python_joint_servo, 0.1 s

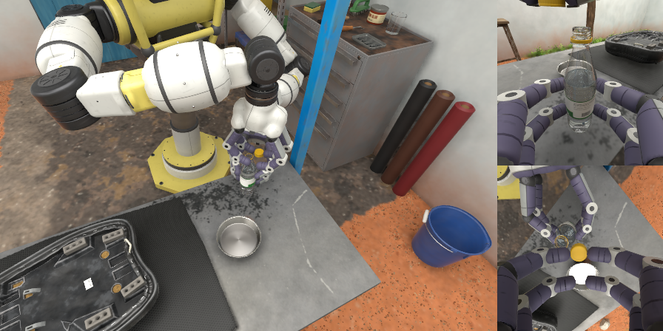R joints 94 25 -80 82 -90 101 -150, 791 -175 232, 2 0 -100, 89 45 2, 28, tips 29 -29 211, 29 25 211, -29 22 210, -29 -21 210. L joints 46 25 -67 108 -155 34 -62, 736 -153 90, 54 -78 -31, -82 -57 0, 49, tips 29 37 234, 29 -37 233, -29 -38 233, -29 38 234. Torso joints 409. Camera 1187 -604 868, -47 47 -75, 67 74 4
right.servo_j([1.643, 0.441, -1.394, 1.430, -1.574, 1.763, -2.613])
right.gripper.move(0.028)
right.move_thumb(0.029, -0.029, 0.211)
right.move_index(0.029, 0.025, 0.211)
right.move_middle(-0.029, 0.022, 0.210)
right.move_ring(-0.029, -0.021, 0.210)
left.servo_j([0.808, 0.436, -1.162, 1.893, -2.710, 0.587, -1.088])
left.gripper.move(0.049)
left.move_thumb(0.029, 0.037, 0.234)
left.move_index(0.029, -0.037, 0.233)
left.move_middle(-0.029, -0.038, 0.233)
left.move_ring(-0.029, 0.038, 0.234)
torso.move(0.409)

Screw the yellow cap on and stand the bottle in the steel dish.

right.servo_j([1.650, 0.467, -1.405, 1.478, -1.541, 1.762, -2.761])
right.gripper.move(0.013)
right.move_thumb(0.029, -0.026, 0.210)
right.move_index(0.029, 0.022, 0.209)
right.move_middle(-0.029, 0.021, 0.210)
left.servo_j([0.813, 0.438, -1.171, 1.892, -2.719, 0.584, -1.074])
left.gripper.move(0.035)
left.move_thumb(0.029, 0.026, 0.231)
left.move_index(0.029, -0.021, 0.229)
left.move_middle(-0.029, -0.021, 0.229)
left.move_ring(-0.029, 0.021, 0.229)
torso.move(0.410)
